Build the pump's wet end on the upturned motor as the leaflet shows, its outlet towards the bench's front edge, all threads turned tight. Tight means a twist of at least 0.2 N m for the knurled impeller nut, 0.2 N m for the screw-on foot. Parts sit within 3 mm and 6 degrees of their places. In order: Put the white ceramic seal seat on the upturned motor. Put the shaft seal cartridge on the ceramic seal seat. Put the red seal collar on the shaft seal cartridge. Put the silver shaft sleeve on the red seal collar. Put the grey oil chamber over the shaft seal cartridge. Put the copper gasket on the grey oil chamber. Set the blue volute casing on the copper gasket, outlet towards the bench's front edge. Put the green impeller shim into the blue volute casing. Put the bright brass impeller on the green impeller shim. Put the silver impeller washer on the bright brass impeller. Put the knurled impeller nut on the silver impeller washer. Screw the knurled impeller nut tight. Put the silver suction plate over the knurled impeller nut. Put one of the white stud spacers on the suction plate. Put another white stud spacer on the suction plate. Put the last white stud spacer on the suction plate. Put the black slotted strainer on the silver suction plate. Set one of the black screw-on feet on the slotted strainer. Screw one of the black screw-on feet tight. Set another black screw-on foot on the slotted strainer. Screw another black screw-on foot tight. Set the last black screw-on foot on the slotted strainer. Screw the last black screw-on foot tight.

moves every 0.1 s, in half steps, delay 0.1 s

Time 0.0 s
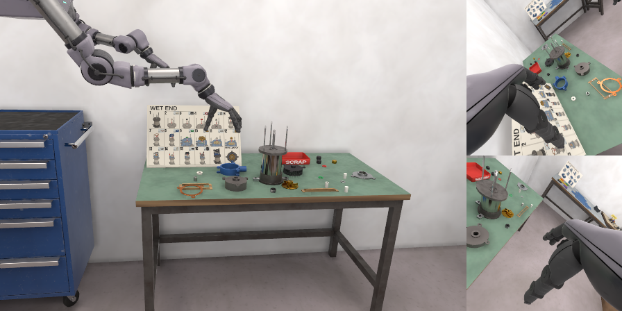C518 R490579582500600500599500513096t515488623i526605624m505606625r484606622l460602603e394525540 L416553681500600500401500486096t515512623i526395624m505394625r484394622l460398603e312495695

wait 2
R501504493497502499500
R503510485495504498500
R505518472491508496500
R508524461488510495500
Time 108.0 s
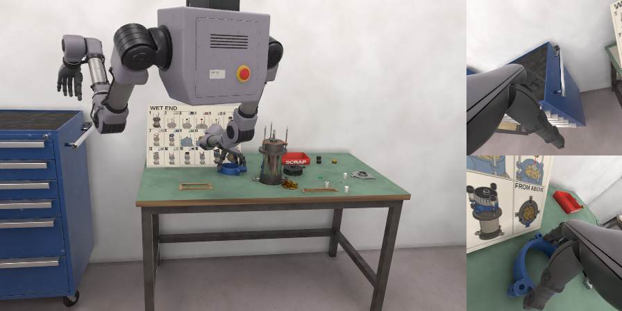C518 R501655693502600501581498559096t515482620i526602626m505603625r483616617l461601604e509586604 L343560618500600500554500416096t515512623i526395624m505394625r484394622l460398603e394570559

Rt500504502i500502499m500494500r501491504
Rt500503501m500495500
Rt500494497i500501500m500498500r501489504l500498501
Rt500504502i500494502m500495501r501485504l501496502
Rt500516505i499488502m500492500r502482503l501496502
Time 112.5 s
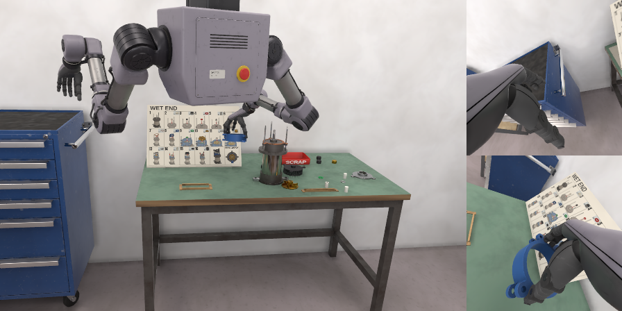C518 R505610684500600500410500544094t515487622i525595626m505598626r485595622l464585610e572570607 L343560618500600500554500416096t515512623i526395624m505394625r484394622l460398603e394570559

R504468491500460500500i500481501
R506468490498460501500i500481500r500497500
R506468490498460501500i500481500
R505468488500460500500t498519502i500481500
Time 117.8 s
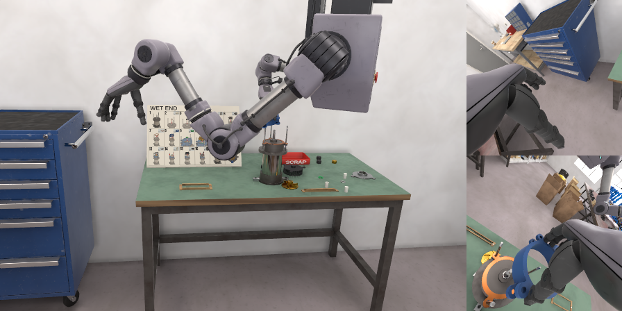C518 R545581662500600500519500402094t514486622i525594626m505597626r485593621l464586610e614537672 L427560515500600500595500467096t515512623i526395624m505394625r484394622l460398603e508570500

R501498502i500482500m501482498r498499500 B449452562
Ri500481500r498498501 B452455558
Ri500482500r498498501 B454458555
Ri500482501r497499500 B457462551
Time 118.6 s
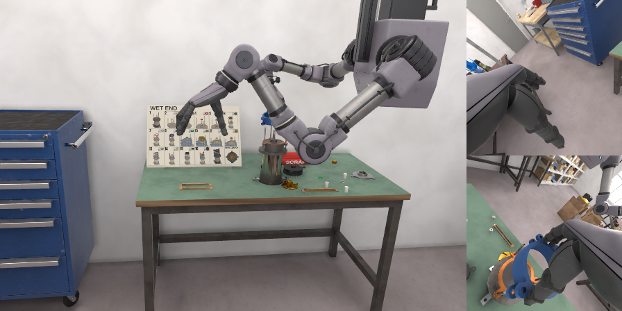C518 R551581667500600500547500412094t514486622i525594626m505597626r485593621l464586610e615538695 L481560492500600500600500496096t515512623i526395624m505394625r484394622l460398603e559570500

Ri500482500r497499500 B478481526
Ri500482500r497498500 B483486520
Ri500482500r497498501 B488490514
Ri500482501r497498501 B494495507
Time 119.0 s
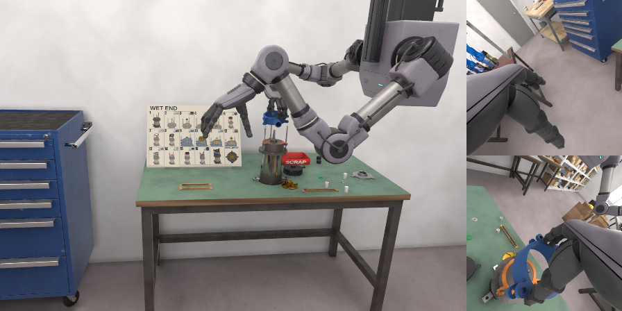C518 R552581668500600500554500416094t514486622i525594626m505597626r485593621l464586610e614537701 L497560489500600500600500504096t515512623i526395624m505394625r484394622l460398603e573570503

Ri500482501r497499501
Ri500482501r497500500
Ri500482501r497500500
Ri500482500r497500500
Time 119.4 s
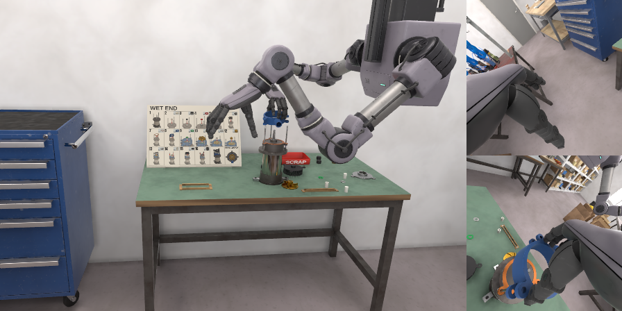C518 R552581668500600500555500416094t514486622i525594626m505597626r485593622l464586610e614537702 L499560488500600500600500506096t515512623i526395624m505394625r484394622l460398603e575570503

Ri500482500r497499500
Ri500482500r497499500
Ri500482501r497499500
Ri500482501r497499500
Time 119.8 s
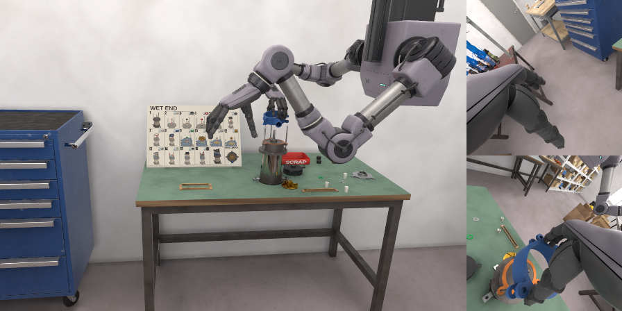C518 R552581668500600500555500416094t514486622i525594626m505597626r485593621l464586610e614537702 L499560488500600500600500506096t515512623i526395624m505394625r484394622l460398603e575570503

Ri500482501r497499500
Ri500482501r497499500
R500498500498500501500i500482501r497499500
R504502500494500506500i500482501r497499500
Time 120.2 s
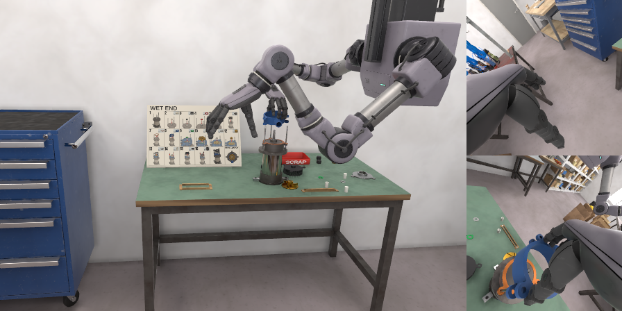C518 R552581668500600500555500416094t514486622i525594626m505597626r485593621l464586610e614537702 L499560488500600500600500506096t515512623i526395624m505394625r484394622l460398603e575570503

R509506500488500511500i500482500r497498501
R509512500490500510500i500482500r496498501
R504516500i500482500r496499500
R499520498i500482501r496500500
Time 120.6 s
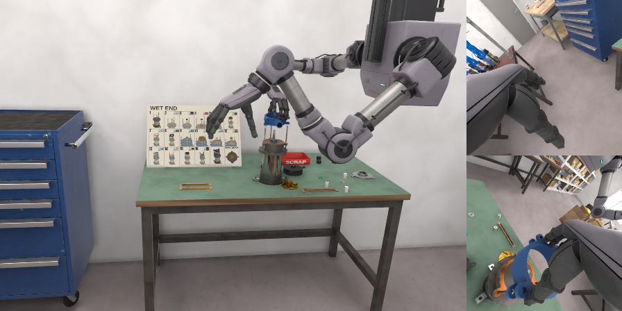C518 R554583668494600493555498417094t514486622i525594626m505597626r485593621l464586610e617526706 L499560488500600500600500506096t515512623i526395624m505394625r484394622l460398603e575570503

R499524498i500482501r496499500
R500532500i500482501r497497501
R502546499t500526503i499484500m500485498r501493502
R502566499
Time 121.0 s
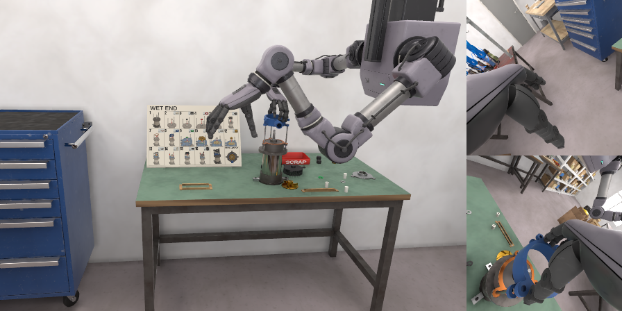C518 R553585668494599491555496417095t515487622i525595626m505598626r485594619l464586610e618528706 L499560489500600500600500505096t515512623i526395624m505394625r484394622l460398603e576570503

R503586501
R502498492500500500500
Rt502523503m500480500r501491503
hold
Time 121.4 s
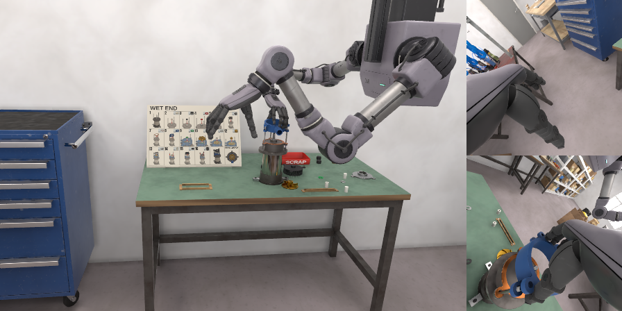C518 R553592668494599488557494418096t514488622i525597625m505600624r484601619l464586610e618538703 L499560488500600500600500506096t515512623i526395624m505394625r484394622l460398603e576570503

R501442493503502501500
hold
R501464497503502501500t501525503r500494501
R501502497497502499500
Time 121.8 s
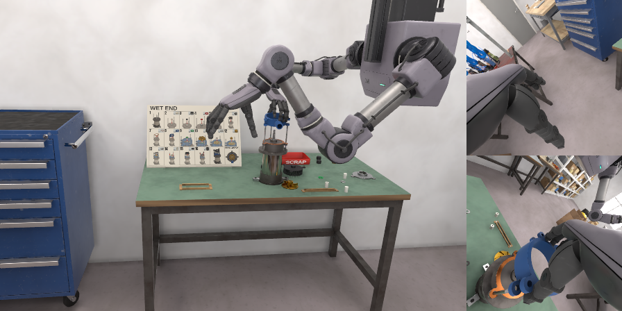C518 R553585667494599488557494418096t516487622i525597625m505600625r485598621l464586610e617530705 L499560488500600500600500506096t515512623i526395624m505394625r484394622l460398603e575570503

R500498500495502498500t498525502r500496501
R498496505492502498500
R498496505490500499500t497525502
R499496503490500499500
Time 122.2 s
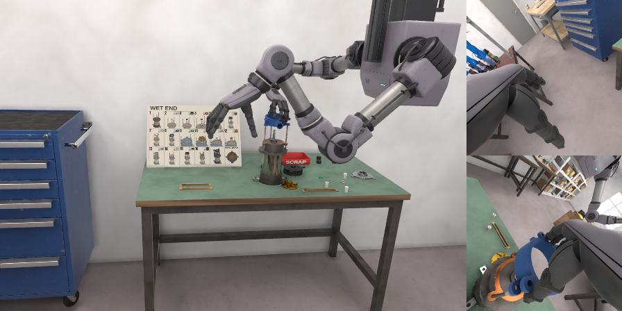C518 R554585667495599484556489418096t516488623i525597625m505600625r485599621l464586610e618529705 L499560488500600500600500506096t515512623i526395624m505394625r484394622l460398603e575570503

R499496503490500499500
R499490503493500499500
R499484503496500500500t496524502i499481502
R498478501
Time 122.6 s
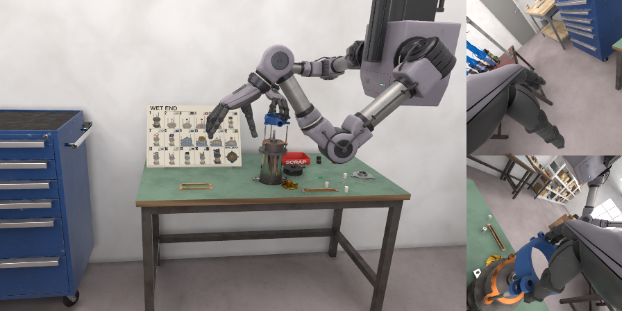C518 R553583667495597478556484419096t516489623i525598625m505601625r485599621l464586610e617530705 L499560488500600500600500506096t515512623i526395624m505394625r484394622l460398603e575570503

R500476500
R500472500502500499500
R500472500506500499500
R499466498517500498500
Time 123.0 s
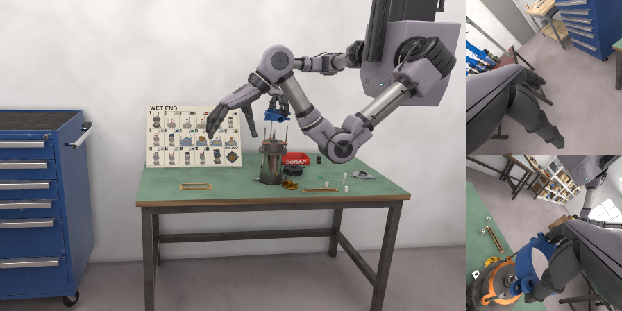C518 R553579668496598478555484418096t515489623i525598625m505601625r484599621l464586610e617525706 L499560488500600500600500506096t515512623i526395624m505394625r484394622l460398603e575570503

R500462496527502495500
R500460496529502495500
R499466494525502496500
R498480496517500498500
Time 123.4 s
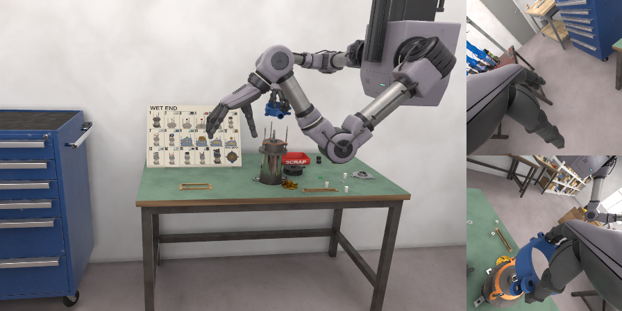C518 R554571667498600496554498416096t514489623i525598625m505601625r484599621l464586610e616523707 L499560488500600500600500506096t515512623i526395624m505394625r484394622l460398603e575570503

R499492498506500499500
hold
hold
hold
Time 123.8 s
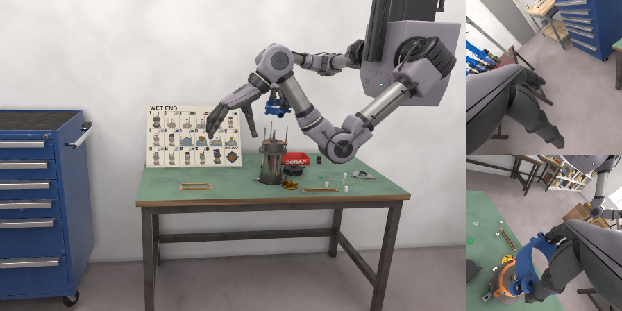C518 R553570667499600501554501416096t514489623i525598625m505601625r484599621l464586610e614525706 L499560488500600500600500506096t515512623i526395624m505394625r484394622l460398603e575570503

hold
B496502496
B486506487
B472512474
B458518463
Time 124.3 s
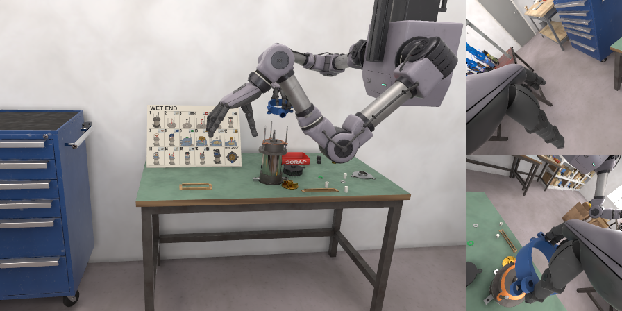C518 R558569668499600501552501415096t514489623i525598625m505601625r484600621l464586610e618526705 L500559490500600500600500503096t515512623i526395624m505394625r484394622l460398603e577570504

R504502500t497525502i499480501r501496501 B449523454
B444525449
B444526449
B449523454
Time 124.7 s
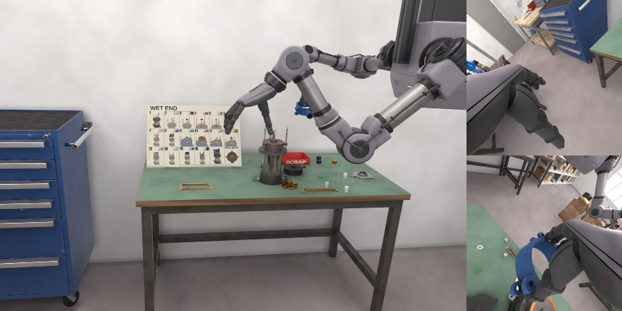C518 R594570670499600501541501409096t514489623i525598625m505601625r484600621l464586610e655526699 L513560501500600500600500490096t515512623i526395624m505394625r484394622l460398603e589570504

B457519461
B468514470
B482508483
hold
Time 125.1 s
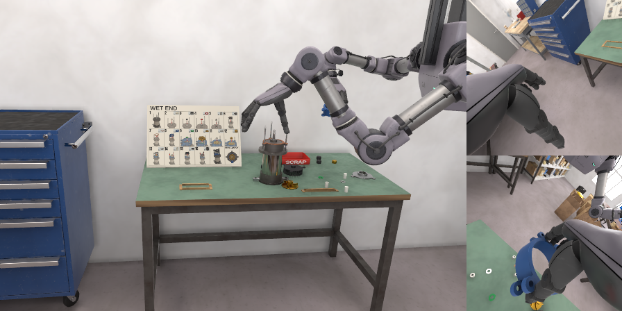C518 R623570667500600501531501405096t514489623i525598625m505601625r484600621l464586610e689526689 L524560508500600500598500480096t515512623i526395624m505394625r484394622l460398603e601570503

hold
hold
hold
L502502499
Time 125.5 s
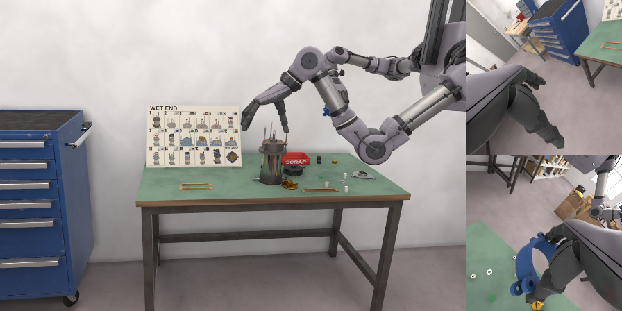C518 R623570667500600501531501405096t513489623i525598625m505601625r484600621l464586610e691526688 L523560508500600500598500479096t515512623i526395624m505394625r484394622l460398603e601570503

Rt499525502i499480501r500497501
hold
hold
R486524512497508499500
R472554524497516499500
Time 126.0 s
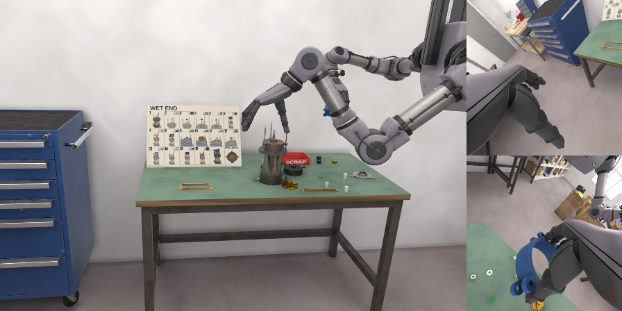C518 R623570667500600501530501405096t514489623i525598625m505601625r484600621l464586610e692526688 L524560508500600500598500479096t515512623i526395624m505394625r484394622l460398603e601570503

R466580534498524501500
R474590544500530500500
R486594553498534501500
R497598557497536504500
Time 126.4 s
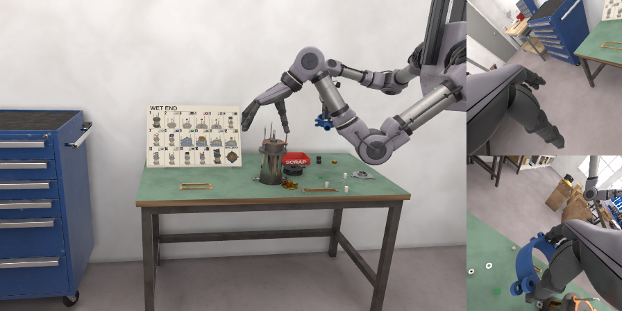C518 R617587675500600499512499401096t514489623i525598625m505601625r484600621l464586610e688542684 L524560508500600500598500479096t515512623i526395624m505394625r484394622l460398603e602570503

R508594557497536506500
R518592558496538509500
R527588558496538509500t500525502m501480499r500497500
R535588560495538512500
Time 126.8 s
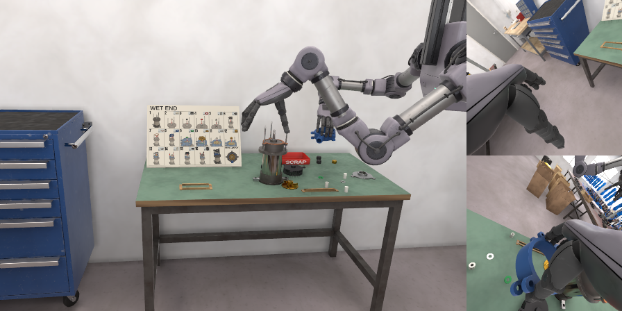C518 R619606686496600496486495401096t514489623i525598625m505601625r484600621l464586610e692546682 L524560508500600500598500479096t515512623i526395624m505394625r484394622l460398603e602570503

R540588556495536512500
R542592557496538514500
R538594550496536514500i499479501r500496501
R536596544497536515500
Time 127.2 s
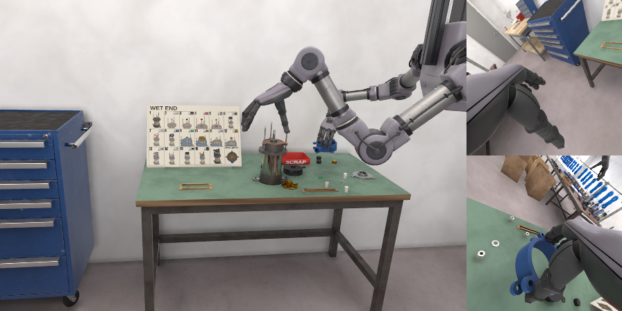C518 R626625697486599494462489408096t514489623i525598625m505601625r484600620l464586610e697547680 L524560508500600500598500479096t515512623i526395624m505394625r484394622l460398603e602570503

R523594530497534515500
R516590521499532514500
R506576511500520509500
R500564504
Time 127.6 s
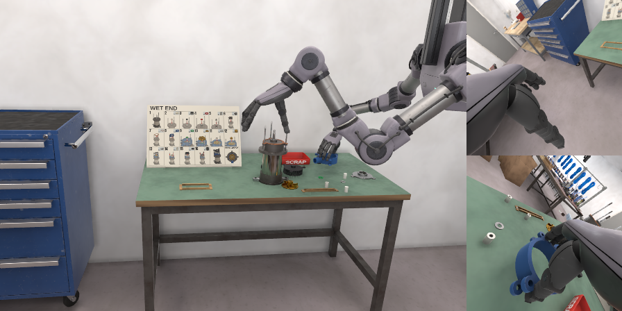C518 R630644703475597496443482420096t515489623i525598625m505601625r484600620l464586610e696556675 L524560508500600500598500479096t515512623i526395624m505394625r484394622l460398603e602570503

R496552502501502502500
R498548501
R500536500
R500522500
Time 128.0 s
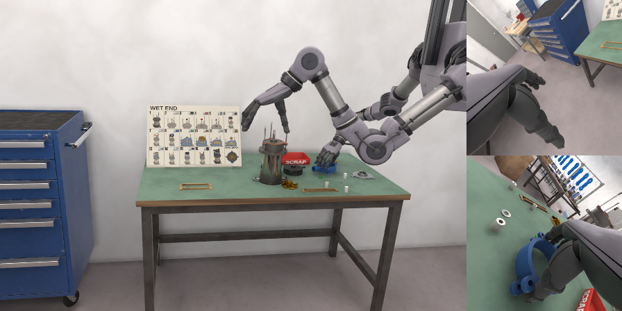C518 R630655703474596496442481421096t515489623i525598625m505601625r484600620l464586610e685564670 L524560508500600500598500479096t515512623i526395624m505394625r484394622l460398603e602570503

R499510503
hold
hold
hold
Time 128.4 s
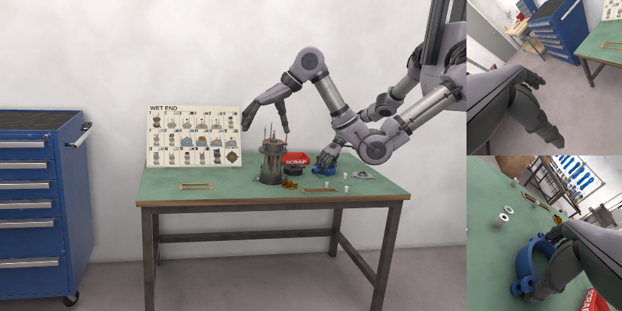C518 R630657703474596496442481421096t515489623i525598625m505601625r484600620l464586610e679565669 L524560508500600500598500479096t515512623i526395624m505394625r484394622l460398603e602570503

R500500500t498518503i499484502m501485500r500497500
Rt499506501i500495501m500495500r500499500l500501500
Rt500499500i500501500m500501500r500501500
hold
Rt500499500r500501500l500501500
Ri500501500m500501500r500501500l500501500
Rt501499500i500503500m500503500r500503500l499503499
Rt501498499i501507499m500507498r500506500l498508497
Rt501496498i501510497m500509496r499509499l497512495
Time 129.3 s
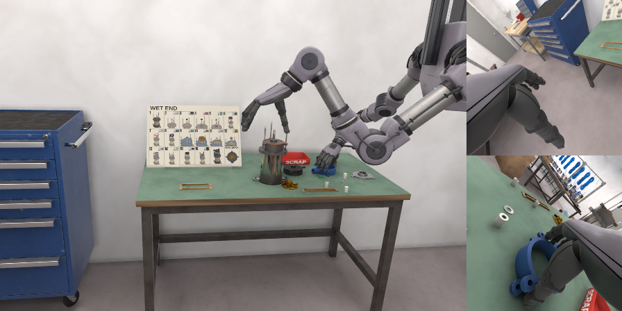C518 R630657703474596496442481421096t514485622i526602624m505604625r484602620l463588610e679565669 L524560508500600500598500479096t515512623i526395624m505394625r484394622l460398603e602570503

Rt501494496i501513494m500510494r499510497l497516492
Rt501493495i501507496m500507496r499508497
Rt501496497m500503498r500504498
R500498500t500500499i500499500m500500501l499504497
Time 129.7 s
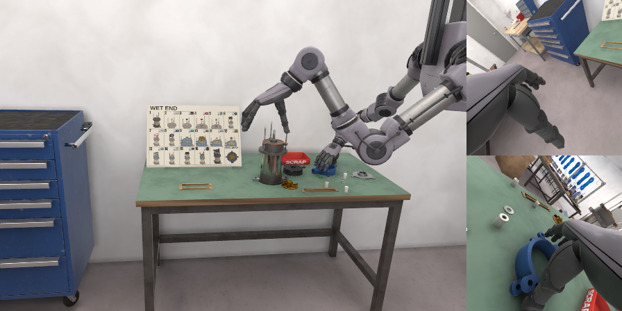C518 R630657703474596496442481421096t515479618i527615619m505616620r483614618l460605601e679565669 L524560508500600500598500479096t515512623i526395624m505394625r484394622l460398603e602570503

R500486500t500500501m500499501l499504497
R501470502501500497500
R504462500503500489500l499502498
R504462498503500480500t500501500m500499500l499502498
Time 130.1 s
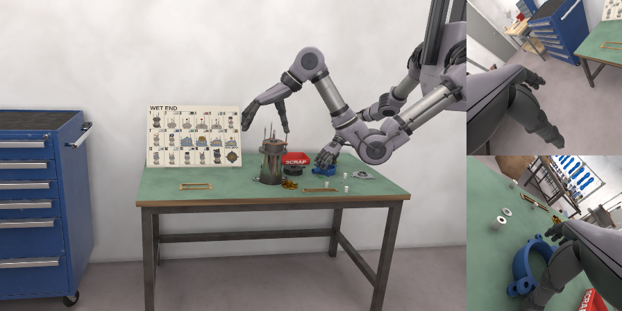C518 R630654703475597497442482421096t515479618i527614620m505615620r483614617l459607600e685564670 L523560508500600500598500479096t515512623i526395624m505394625r484394622l460398603e602570503

R503462496503500476500
R503460496502500474500l500502498
R504464498503500476500
R504472500503502480500
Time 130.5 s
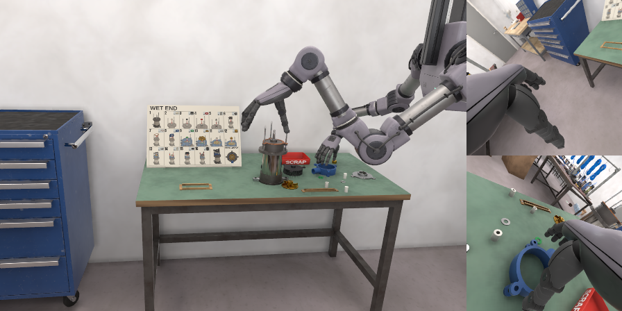C518 R631646703491600499440494420096t516480618i527614620m505614620r483614617l459606601e694560673 L523560508500600500598500479096t515512623i526395624m505394625r484394622l460398603e602570503

R502486499500518488500
R502496499500540496500l500502498
R502500499500568500500
R501500502501584502500
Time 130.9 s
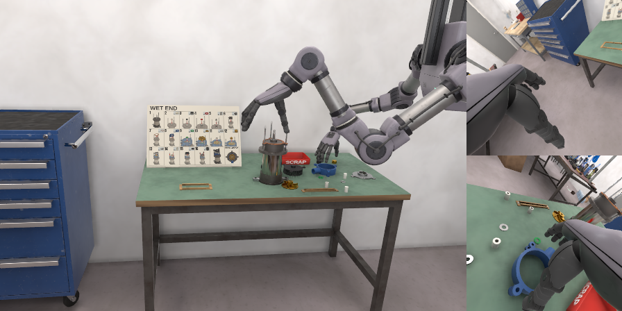C518 R632643703501600500429501430096t516480618i527614620m505614620r483614617l460605601e699556675 L523560508500600500598500479096t515512623i526395624m505394625r484394622l460398603e602570503

R501500502501582502500
R500500500499570503500
R499500498501562502500
R500500500501560502500
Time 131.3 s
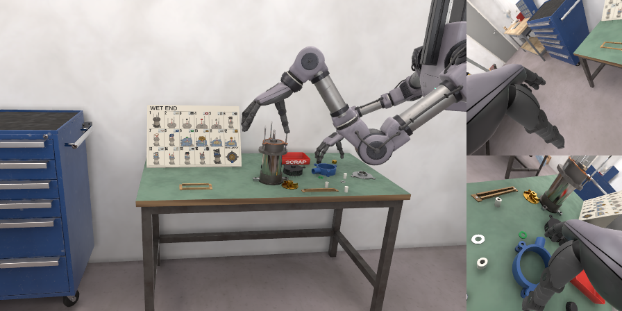C518 R633643703501600500403501476096t516480618i527614620m505614620r483614617l460604602e711546677 L524560508500600500598500479096t515512623i526395624m505394625r484394622l460398603e602570503

R499500498501556502500
R499500498501556502500
R499500498501558502500
R499502498501562502500
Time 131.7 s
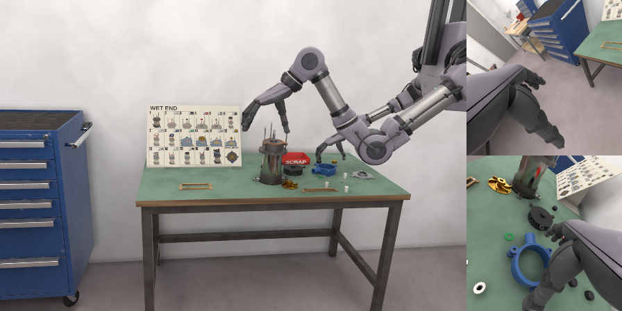C518 R633643703501600499402501517096t516480618i527614620m505614620r483614617l460604602e718549672 L524560508500600500598500479096t515512623i526395624m505394625r484394622l460398603e602570503

R500502500503568501500
R499502503503578501500
R499502503503588501500
R498502501503586501500
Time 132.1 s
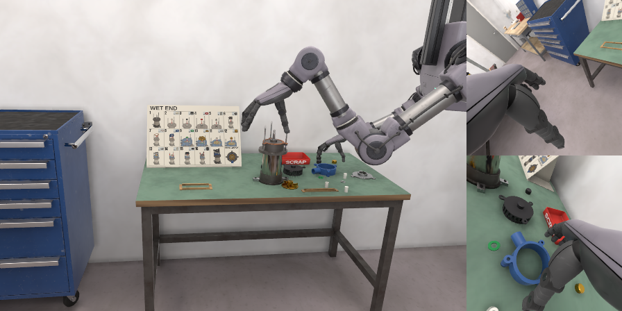C518 R632643703500600499421501561096t516480618i527614620m505614620r483614617l460604602e721559664 L524560508500600500598500479096t515512623i526395624m505394625r484394622l460398603e602570503

R498500501502572499500
R500500500502550499500
hold
hold
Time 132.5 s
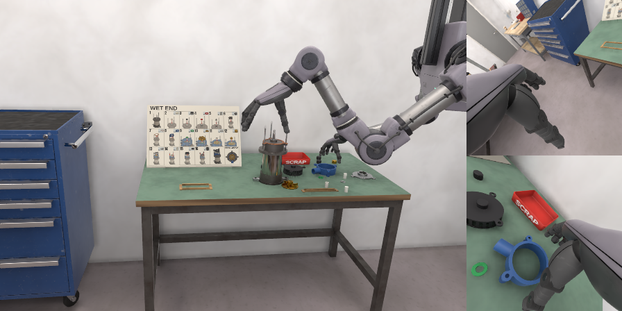C518 R632642703499600500460500592096t516480618i527614620m505614620r483614617l460604602e717570655 L523560508500600500598500479096t515512623i526395624m505394625r484394622l460398603e602570503

hold
hold
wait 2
R499500503
R499500503500502500500
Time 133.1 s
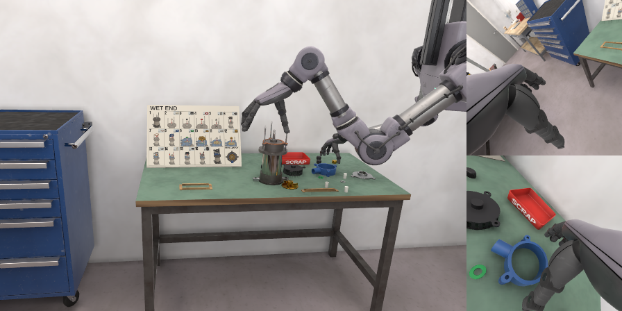C518 R632643703500600500463500593096t516480618i527614620m505614620r483614617l460605602e717571654 L524560508500600500598500479096t515512623i526395624m505394625r484394622l460398603e602570503

hold
hold
R486524503
R474546507500498500500
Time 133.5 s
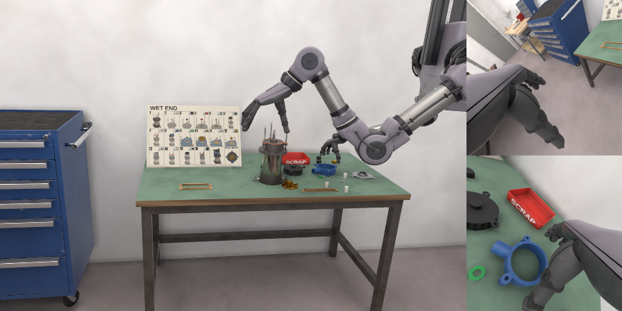C518 R632643703500600500463500593096t516480618i527614620m505614620r483614617l460605601e716571654 L524560508500600500598500479096t515512623i526395624m505394625r484394622l460398603e602570503

R472554504
R485548501
R496540502
R500530500500500500500
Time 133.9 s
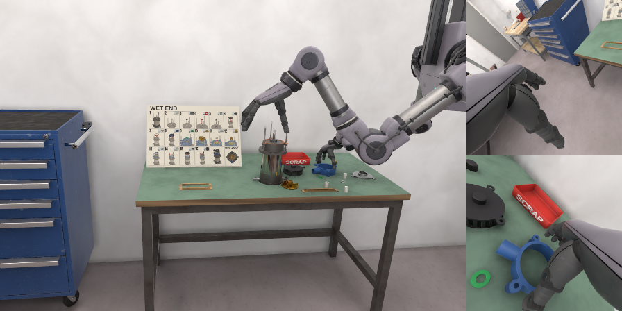C518 R628652704500600500463500593096t516480618i527614620m505614620r483614617l460605601e708579647 L523560508500600500598500479096t515512623i526395624m505394625r484394622l460398603e602570503

R500516500
hold
hold
hold
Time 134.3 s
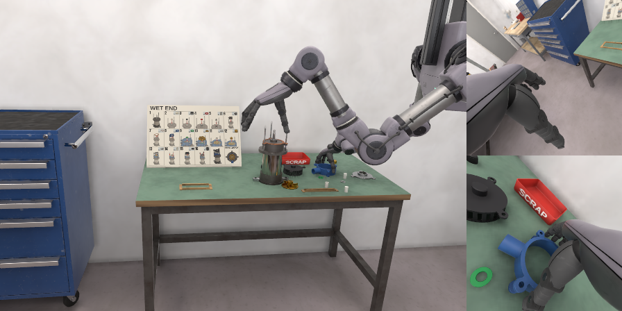C518 R628656704500600500463500593096t516480618i527614620m505614620r483614617l460605601e706581645 L524560508500600500598500479096t515512623i526395624m505394625r484394622l460398603e602570503

Rt500502502i500497502m500497502r500496502l501495503
Rt500504503i499495503m500496503r501495503l501494504
Rt500505503i499495503m500496503r501495503
Rt500506503i499494503m500495503r500495503l501496502
Rt499505502i499495502m500495502r501495502l500499500
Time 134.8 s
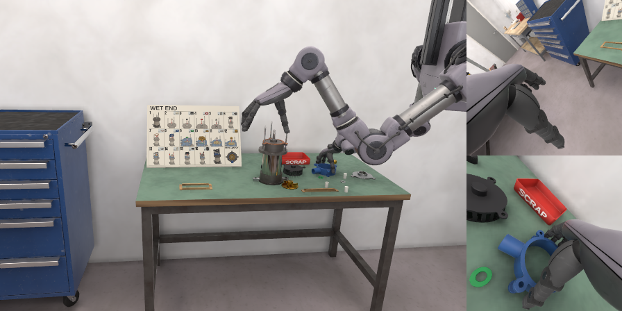C518 R628656704500600500463500593096t516483621i526610622m505611623r484610620l461599605e706581645 L524560508500600500598500479096t515512623i526395624m505394625r484394622l460398603e602570503

Rt499505502i499495502m500494501r501494501l500501500
Rt500505502m500495501r500495500
Rt500499500i500502500m500496501r500495500l500502499
Rm500499500r500495500
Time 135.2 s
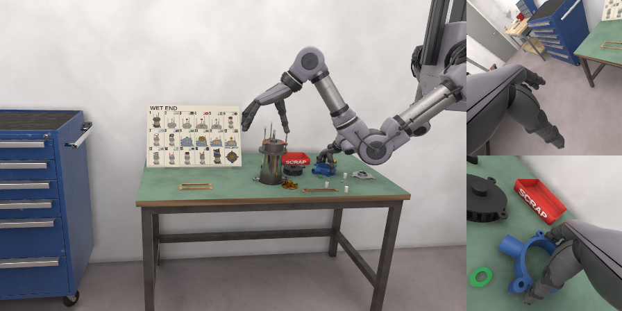C518 R628656704500600500463500593096t515487623i526605624m505604625r484602622l461599605e706581645 L524560508500600500598500479096t515512623i526395624m505394625r484394622l460398603e602570503

Rt500511503i500496501m500497500r500498500l500498501
Rt500525505i499490503m500494501
Rt500534505i499486503m500491501
Rt501531504i499487503m500490501
Rt501529503i499484504m500486500r500494501l500499501
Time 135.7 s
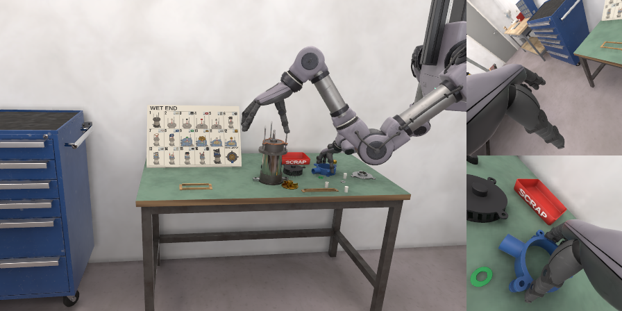C518 R628656704500600500463500593096t515491624i526605624m505605625r484600622l461598605e706581645 L524560508500600500598500479096t515512623i526395624m505394625r484394622l460398603e602570503

Ri499484504
Ri499484504
Ri499484504
R500496500
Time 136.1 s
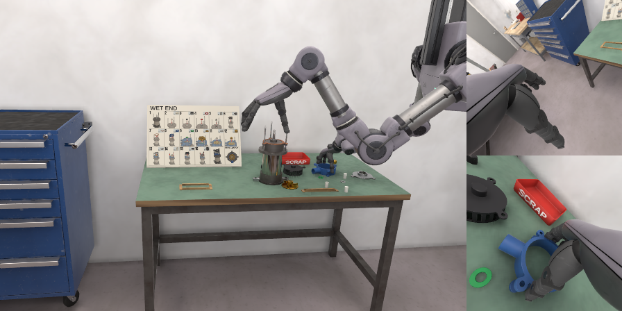C518 R628656704500600500463500593096t514491624i526605625m505604625r485599622l462595607e706581645 L524560508500600500598500479096t515512623i526395624m505394625r484394622l460398603e602570503

R500486500
R497466499500498500500
R493444499500494500500
R479422495500484500500
